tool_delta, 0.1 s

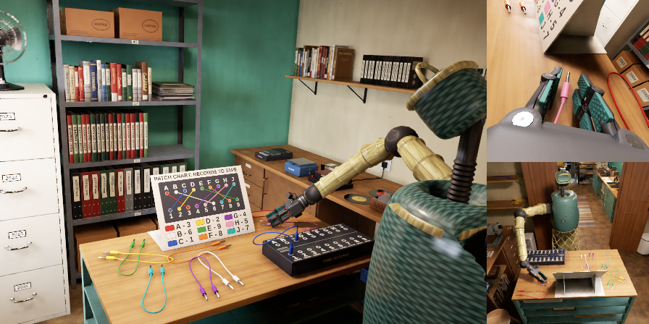R 170 724 1698, -82 57 -7, -9 0 100, 31. Camera 1575, 1 26 97, 100 -5 0

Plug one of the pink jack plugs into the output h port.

R500499501500500500469
